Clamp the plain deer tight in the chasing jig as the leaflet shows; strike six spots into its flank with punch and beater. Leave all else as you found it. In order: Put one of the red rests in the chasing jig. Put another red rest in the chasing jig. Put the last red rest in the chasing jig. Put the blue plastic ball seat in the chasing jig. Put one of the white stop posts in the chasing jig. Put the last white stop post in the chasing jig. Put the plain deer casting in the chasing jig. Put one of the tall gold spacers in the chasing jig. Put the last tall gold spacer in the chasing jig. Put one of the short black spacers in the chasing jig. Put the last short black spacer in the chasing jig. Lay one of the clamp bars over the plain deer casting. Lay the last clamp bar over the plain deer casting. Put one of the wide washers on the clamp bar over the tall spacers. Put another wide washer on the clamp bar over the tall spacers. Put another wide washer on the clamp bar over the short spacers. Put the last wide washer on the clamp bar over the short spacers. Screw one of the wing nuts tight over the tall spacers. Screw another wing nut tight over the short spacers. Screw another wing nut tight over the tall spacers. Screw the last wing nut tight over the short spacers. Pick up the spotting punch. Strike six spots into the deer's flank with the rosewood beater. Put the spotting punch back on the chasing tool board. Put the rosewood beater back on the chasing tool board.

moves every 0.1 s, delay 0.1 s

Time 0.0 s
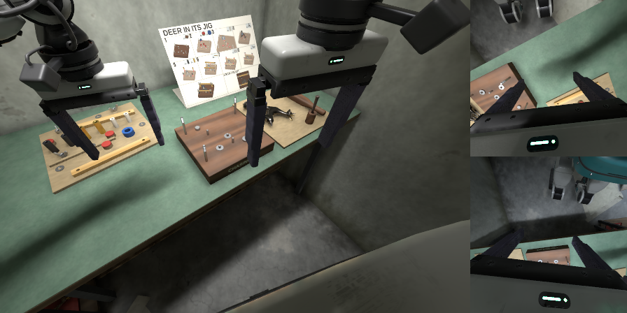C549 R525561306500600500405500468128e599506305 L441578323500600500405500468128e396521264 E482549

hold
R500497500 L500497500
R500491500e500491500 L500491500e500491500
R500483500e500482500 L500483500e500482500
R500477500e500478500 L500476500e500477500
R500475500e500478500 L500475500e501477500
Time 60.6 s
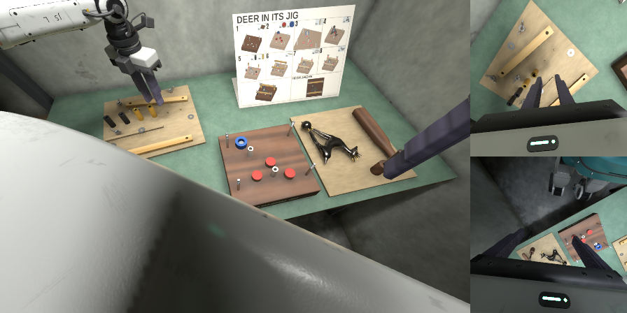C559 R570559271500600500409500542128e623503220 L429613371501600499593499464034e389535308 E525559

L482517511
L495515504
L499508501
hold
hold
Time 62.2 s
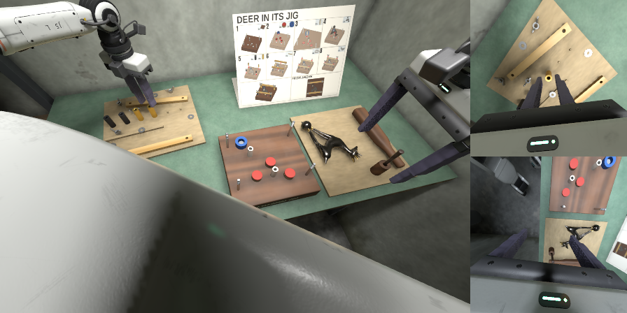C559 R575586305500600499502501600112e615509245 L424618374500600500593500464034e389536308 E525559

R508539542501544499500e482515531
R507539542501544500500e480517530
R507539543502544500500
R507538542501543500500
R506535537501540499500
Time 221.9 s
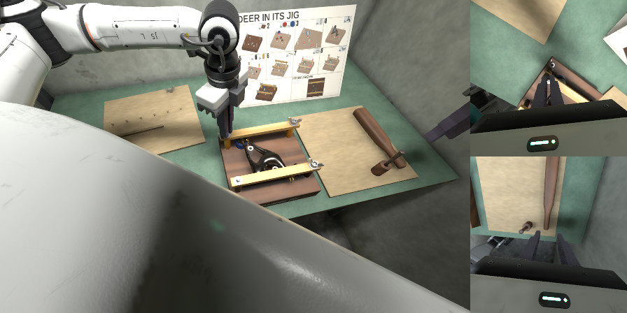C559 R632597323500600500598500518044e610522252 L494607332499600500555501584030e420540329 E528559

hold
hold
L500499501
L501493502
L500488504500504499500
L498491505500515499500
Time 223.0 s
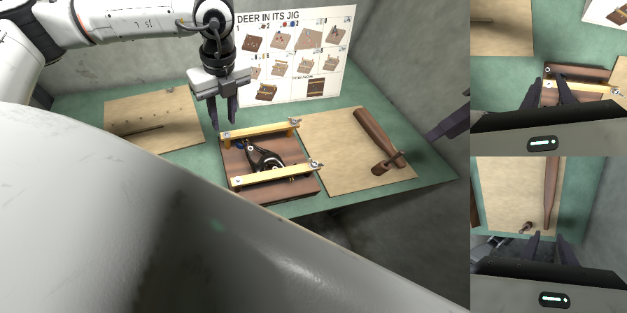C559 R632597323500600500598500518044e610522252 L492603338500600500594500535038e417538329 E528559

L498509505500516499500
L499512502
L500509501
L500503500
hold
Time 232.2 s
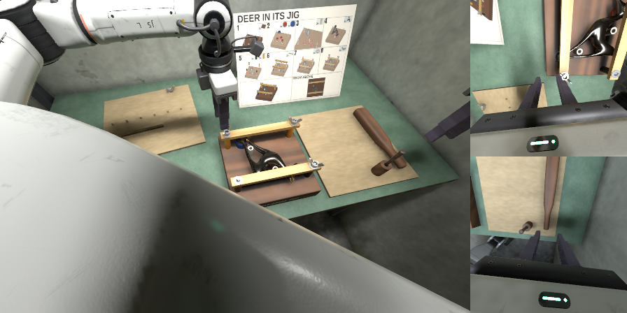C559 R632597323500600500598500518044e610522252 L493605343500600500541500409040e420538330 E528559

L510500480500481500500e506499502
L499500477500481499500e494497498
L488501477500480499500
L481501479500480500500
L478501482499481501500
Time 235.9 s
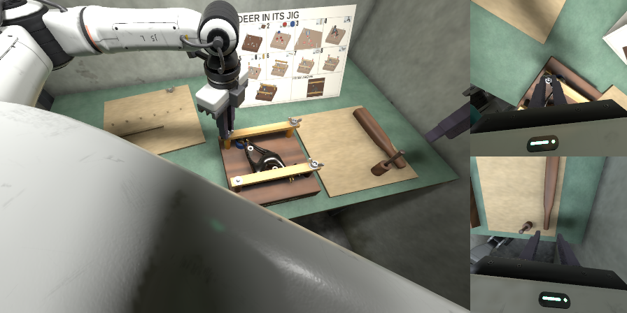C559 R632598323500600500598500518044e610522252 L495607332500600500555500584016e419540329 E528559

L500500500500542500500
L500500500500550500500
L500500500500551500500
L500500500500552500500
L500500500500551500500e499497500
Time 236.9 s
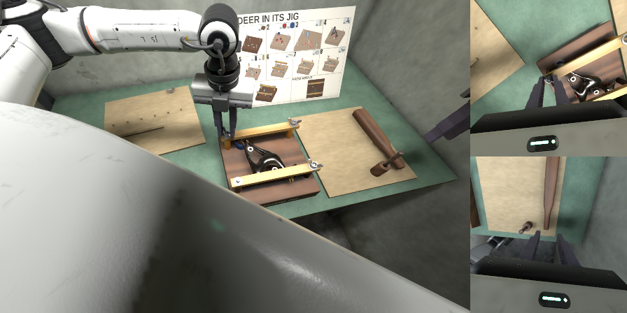C559 R632598323500600500598500518044e610523252 L495608332500600500600500491021e419540329 E528559

hold
hold
L500500500500503500519
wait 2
L500500500500502500500
hold
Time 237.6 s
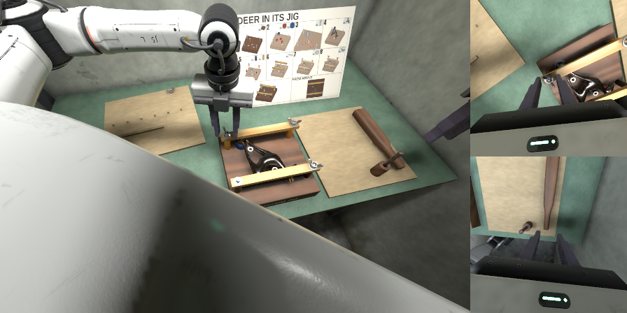C559 R632598323500600500598500518044e610523252 L495608332500600500599500489040e419540329 E528559

L500494500
L500486500
L500478500
L500472500
L500474500
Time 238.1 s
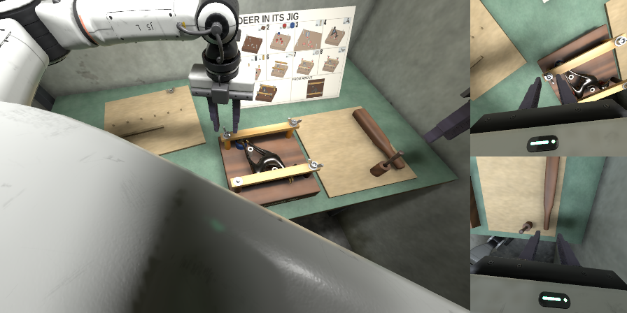C559 R632598323500600500598500518044e610523252 L495599332500600500599500488040e420537330 E528559

L500481500
L500489500
hold
hold
hold
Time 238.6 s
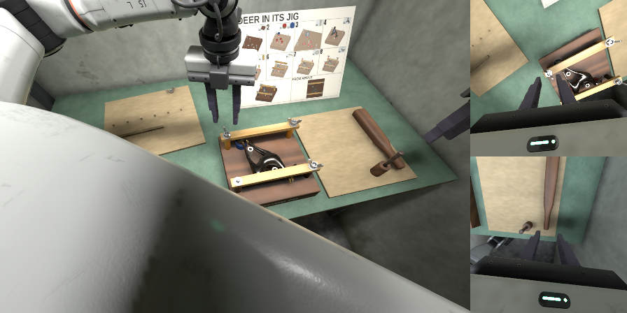C559 R632598323500600500598500518044e610523252 L495593332500600500599500488040e420535330 E528559

B500500497
B500500485
B500500470
R502500499 B500500463
B500500470
B498500486
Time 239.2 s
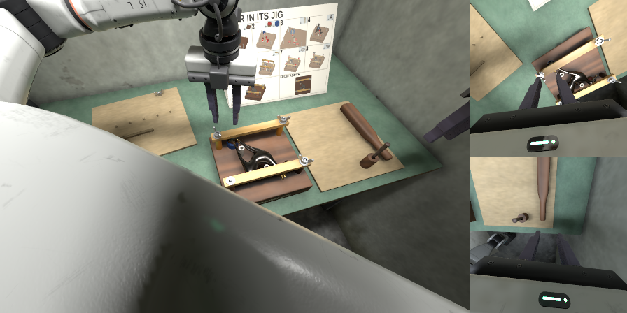C559 R632598323500600500598500518044e610523251 L495593332500600500599500488040e421535331 E528559

R498500501 B489500498
B474500501
B462500501
B460500500
B470500500
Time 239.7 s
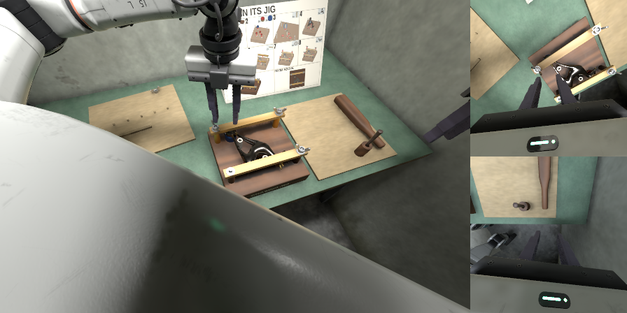C559 R632598323500600500598500518044e609523250 L495593333500600500599500488040e419535328 E528559

B487500501
B499500510
B502500525
R498500501 L499500501 B501500542
R497498501 L497499499 B501500555
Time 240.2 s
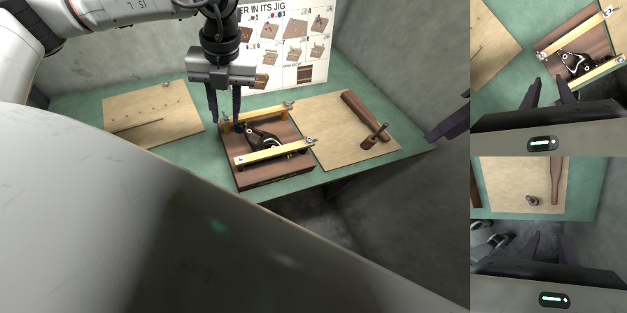C559 R632599323500600500598500518044e609523254 L494593332500600500599500489040e417535328 E528559

L498500500 B500500563
R500501501 B500500563
R499500500 B499500557
B500500546
R501500499 B500500530
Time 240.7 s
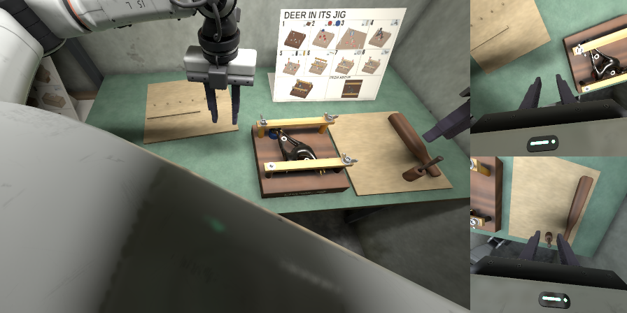C559 R631598323500600499598500518044e609523254 L494593333500600500599500489040e418535328 E528559

B501500512
R502500498 L502500499 B509500501
B523500498
B535500499
R501503503 B536500500
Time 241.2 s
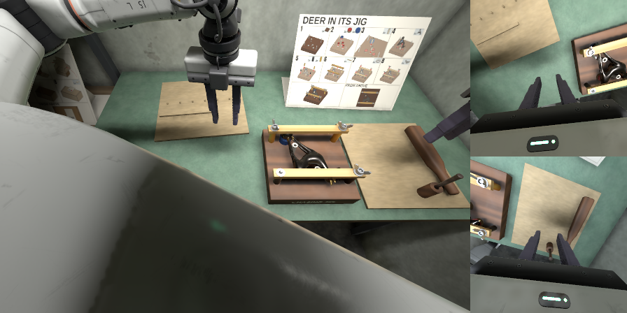C559 R632598323501600500598499518044e612523254 L495593333500600500599500488040e421535332 E528559

B526500501
B511500498
L499498498 B501500488
B497500471
R502500499 B498500455
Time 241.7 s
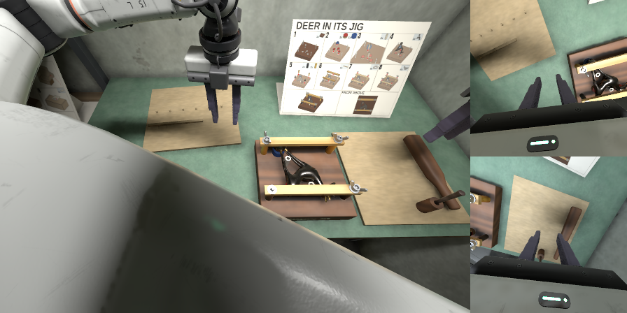C559 R632598323500600499598500518044e611523250 L495593332500600500599500488040e422535331 E528559

L502500500 B500500443
R501500499 B501500437
B500500437
R500500499 L500500500 B500500444
B500500456
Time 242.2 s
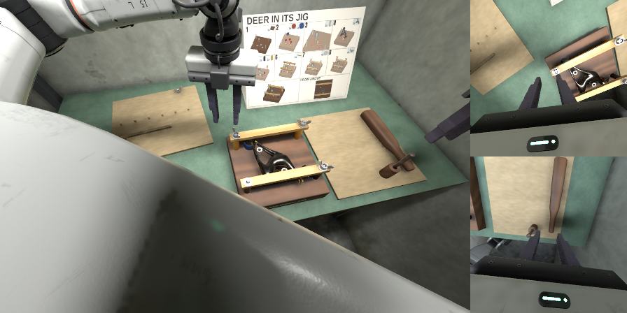C559 R632598323500600500598500518044e611523249 L495593332500600500599500488040e422535331 E528559

R499500501 B500500472
R498500502
R498500502 L498500500
hold
R500500500
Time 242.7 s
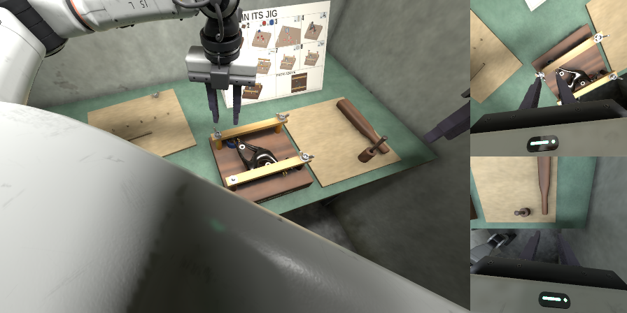C559 R632598323500600500598500518044e610523252 L495593332500600500599500489040e420535330 E528559

hold
hold
hold
R500500500 E502500
E508500
E515499
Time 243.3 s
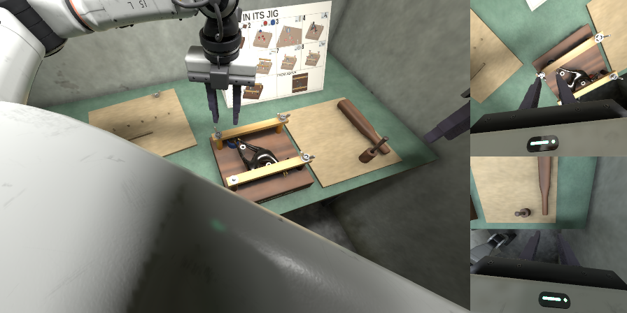C559 R632598322500600500599500517044e610523251 L496593332500600500599500488040e421535331 E528559

E514499
hold
hold
hold
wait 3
L492502508500502500491
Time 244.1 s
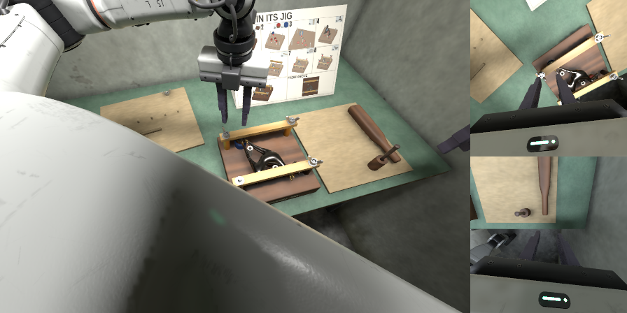C559 R637598315500600500599500512044e611523245 L500593333500600500598500483040e426535334 E531559

L483504517500505500500
L473507527500508500500
L466509535500510500500
L462511540500511500500
L461511542500511500500
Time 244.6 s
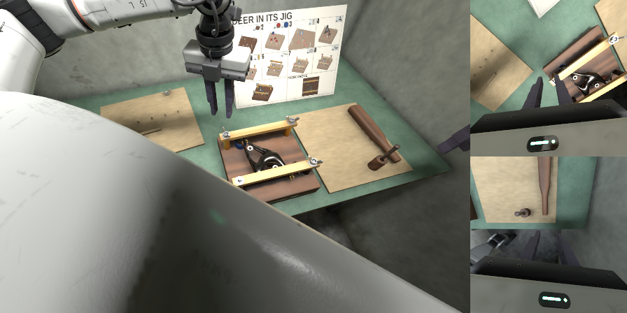C559 R637598315500600500599500512044e611523245 L487597346500600500595500470031e413537329 E531559

L460511542501512500500
L460510542501512500500
L460512541501512500500
L460514541501512500500
L461516541501512500500
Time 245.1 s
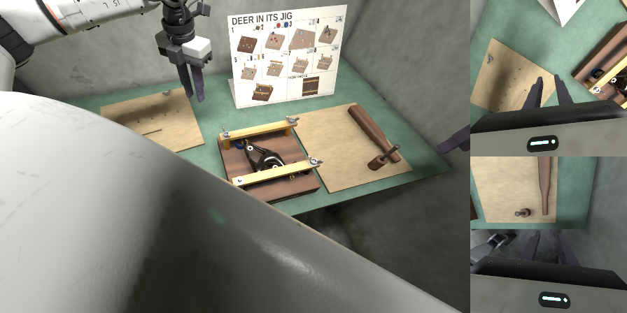C559 R637598315500600500599500512044e611523245 L465603368501600500586499450031e404538324 E531559

L461517540501512501500e500501500
L461518540501512501500e504500503
L462519541501512500500
L462519541501512500500
L463519539501512500500
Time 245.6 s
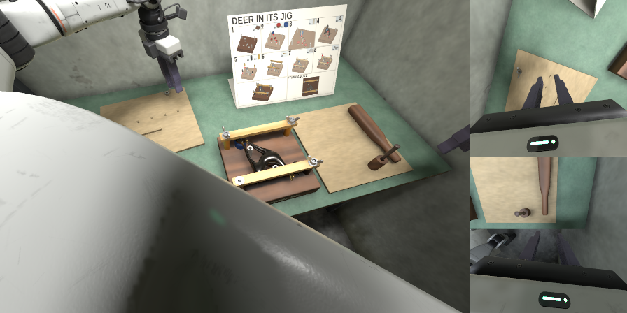C559 R637598315500600500599500512044e611523245 L444613390500600499573499432031e407540326 E531559

L468518535501511500500
L474518530501510501500
L484518520501506501500
L494518509
L500512503
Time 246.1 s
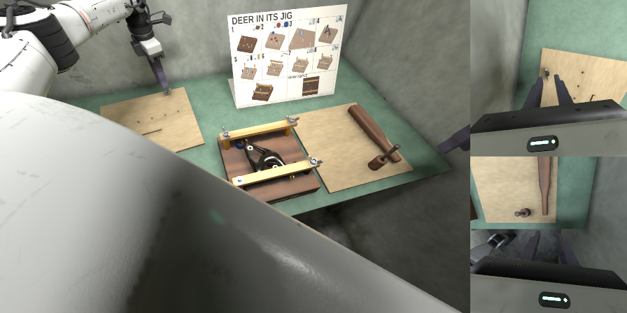C559 R637598315500600500599500512044e611523245 L429623405500600499562499422031e421545332 E531559

hold
L501501500
hold
L500501500
L501507501
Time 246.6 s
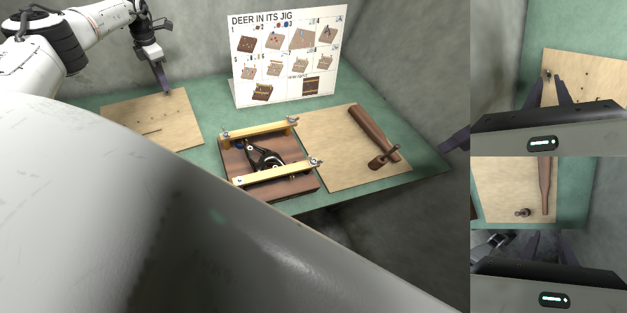C559 R637598315500600500599500512044e611523245 L429625405500600500562500421031e421545332 E531559

L502514501
L502518501
L501517501
L500511500
hold
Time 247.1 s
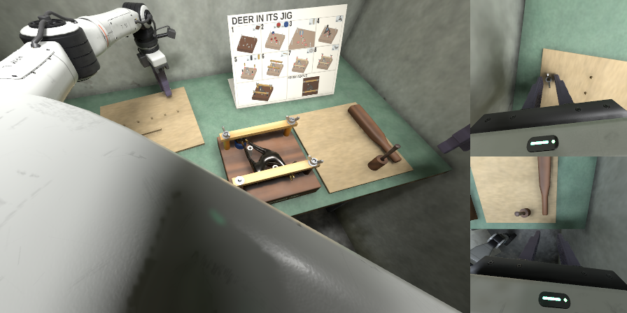C559 R637598315500600500599500512044e611523245 L430633406500600500562500421031e425549333 E531559

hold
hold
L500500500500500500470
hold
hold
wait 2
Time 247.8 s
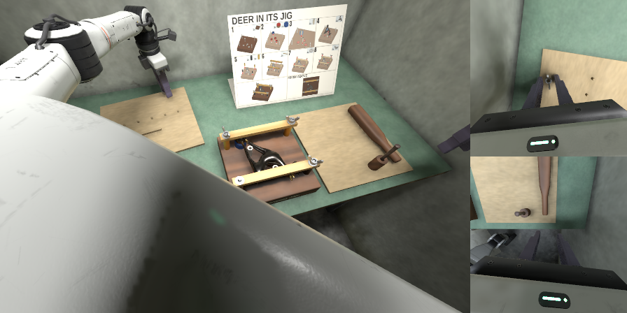C559 R637598315500600500599500512044e611523245 L430633406500600500562500421016e425549333 E531559

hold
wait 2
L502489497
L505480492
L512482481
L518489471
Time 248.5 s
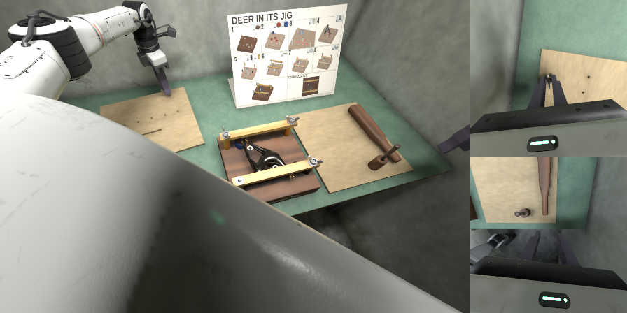C559 R637598315500600500599500512044e611523245 L431628403500600500562500421017e416545330 E531559

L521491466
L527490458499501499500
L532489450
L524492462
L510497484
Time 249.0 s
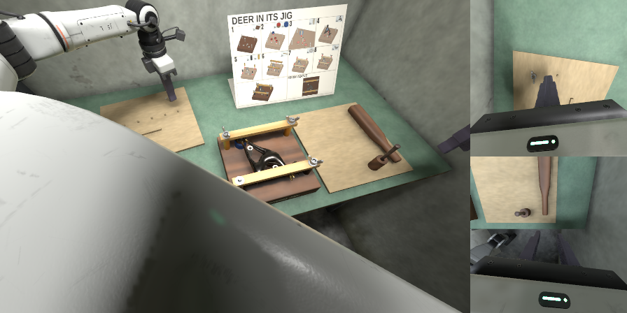C559 R637598315500600500599500512044e611523245 L445622382500600501561501421000e401541322 E531559

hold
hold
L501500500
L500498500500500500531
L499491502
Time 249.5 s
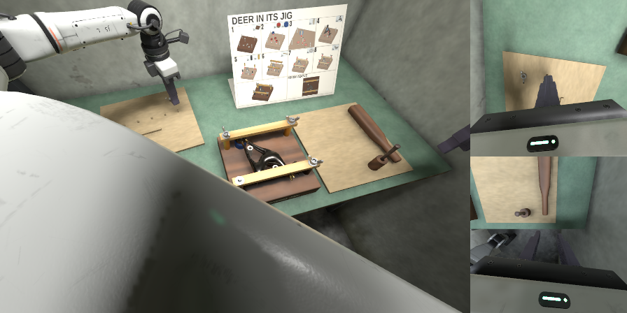C559 R637598315500600500599500512044e611523245 L446622380500600500561500421000e400541321 E531559

L496485505
L489490516500501500500
L483499528500502500500
L480507534500503500500
L480511533500503500500
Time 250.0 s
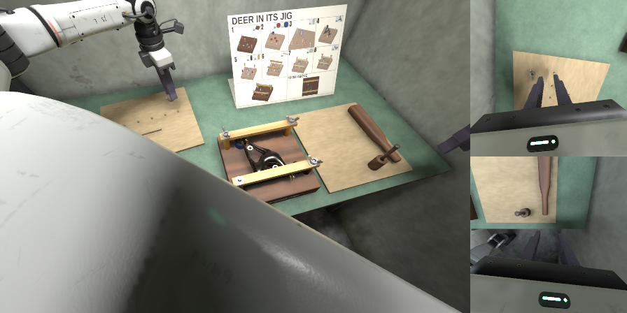C559 R637598315500600500599500512044e611523245 L441618389500600500560500420031e405542324 E531559

L486515522
L494517510501501501500
L498512503
hold
hold
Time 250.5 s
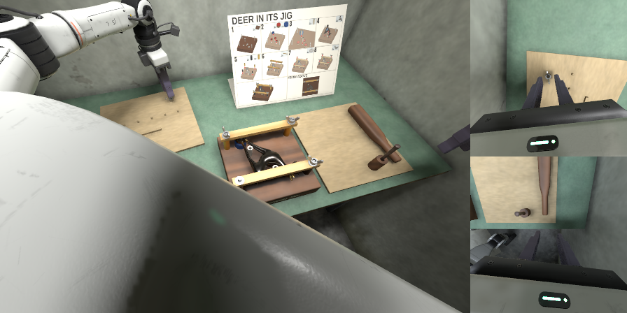C559 R637598315500600500599500512044e611523245 L436625396500600500558500418031e410544327 E531559

hold
L500508501
L499516501
L499519501
L500517500
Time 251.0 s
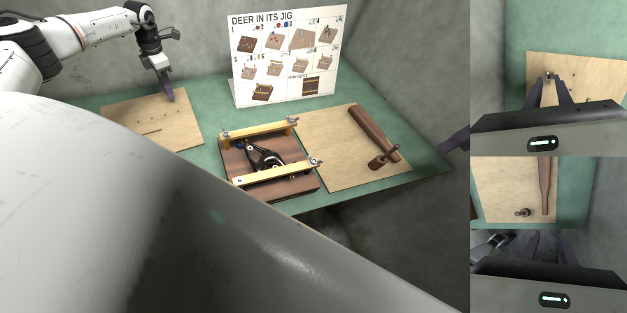C559 R637598315500600500599500512044e611523245 L435629397500600500558500418031e411547327 E531559

L501510500
hold
hold
L500499500500500500469
hold
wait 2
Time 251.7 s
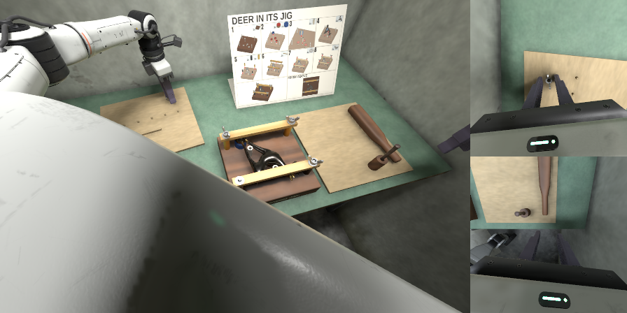C559 R637598315500600500599500512044e611523245 L435633397500600500558500418031e412547328 E531559

hold
hold
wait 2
L501491497
L505482492
L514480478
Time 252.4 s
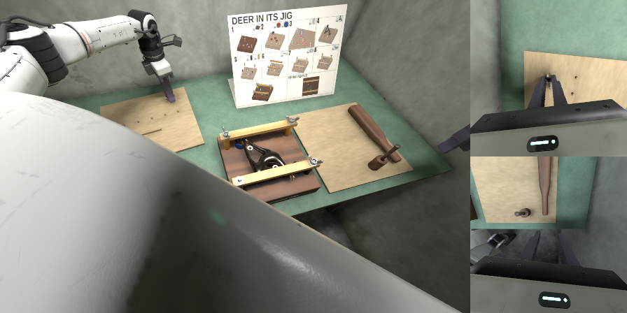C559 R637598315500600500599500512044e611523245 L436630396500600500558500418016e409546326 E531559

L524484464
L529487454
L531487451
L532487449
L532487449
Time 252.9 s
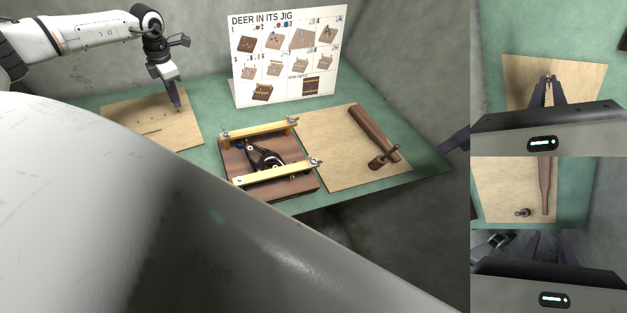C559 R637598315500600500599500512044e611523245 L450622375499600501558501418016e398542320 E531559

L532487449
L532488450e499495500
L532488450
L533487450
L533487450
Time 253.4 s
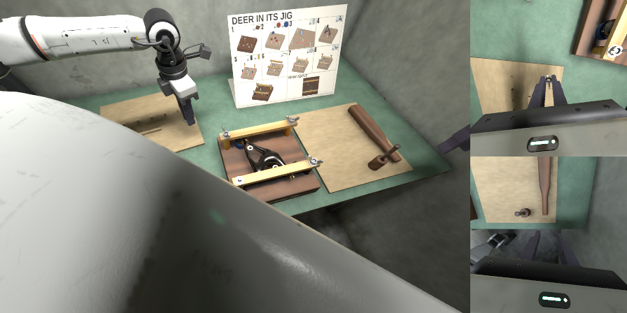C559 R637598315500600500599500512044e611523245 L467615347500600501558501418016e398540320 E531559

L532487450
L532487450
L532487450499499500500
L532487450e536502520
L532488451e543499521
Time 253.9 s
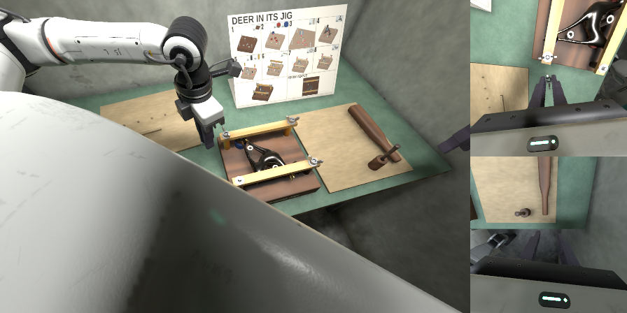C559 R637598315500600500599500512044e611523245 L485607320500600501558501419016e413542329 E531559

L531490453
L528493456
L520499468
L512505481
L505505491499500499500
